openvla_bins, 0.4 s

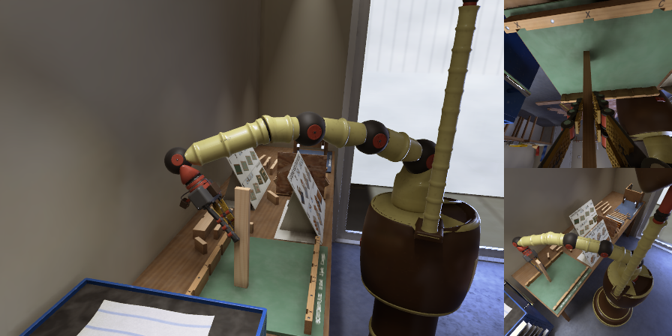R -50 198 1087, 61 79 4, 30 -28 91, 18. Base. Camera 1506, 2 -95 -30

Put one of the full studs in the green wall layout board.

129 100 117 115 131 138 16 128 128 128
